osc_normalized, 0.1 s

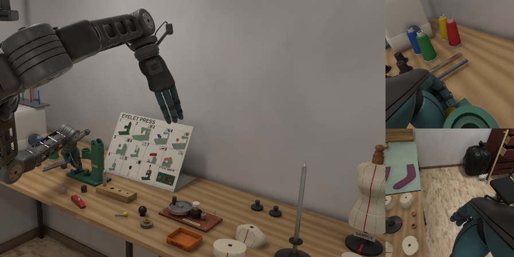R 579 12 527, 25 40 -88, 28 -90 -33, 96, tips 15 -12 123, 21 106 124, 4 106 125, -13 107 122. L 170 771 49, 31 10 -95, 59 -80 11, 29, tips 15 -24 125, 24 -68 125, 6 -69 125, -10 -40 66. Base. Camera 543 -1082 784, 8 96 -28, 100 -8 3

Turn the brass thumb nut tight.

[0.000, 0.000, 0.000, 0.000, 0.000, 0.000, -1.00, 0.000, 0.000, 0.000, 0.000, 0.000, 0.000, 0.000, 0.000, 0.000, 0.000, 0.000, 0.000, 0.000, 0.000, 0.000, 0.000, 0.000, 0.000, 0.39, 0.000, 0.000, 0.000, 0.000, 0.000, 0.000, 0.000, 0.000, 0.000, 0.000, 0.000, 0.000, 0.000, 0.000, 0.000]
